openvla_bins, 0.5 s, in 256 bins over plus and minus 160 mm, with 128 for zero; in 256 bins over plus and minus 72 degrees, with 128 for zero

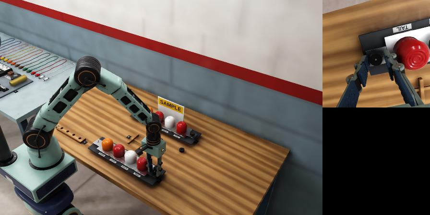R -32 292 1507, 1 81 59, -82 -33 46, 35. Base. Camera 1190, -1 -81 -59

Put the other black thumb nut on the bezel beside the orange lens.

168 82 160 128 129 129 86 128 128 128
